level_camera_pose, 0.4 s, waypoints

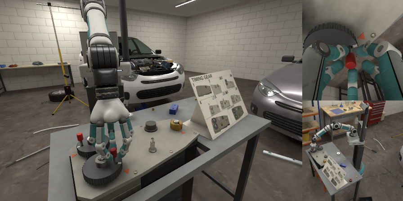R -107 265 334, 7 97 -22, 34 -23 -91, 33, tips 0 -24 146, 23 -7 146, 14 20 146, -15 20 146, -23 -7 146. Base. Camera 385, -1 33 94, 100 2 0
R473566334507597478534477409033t500500500i500500500m500500500r500500500l500500500 B500500500

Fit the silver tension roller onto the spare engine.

R473555336507597477535476410035t500498500i502499500m501502500r499501500l498499500
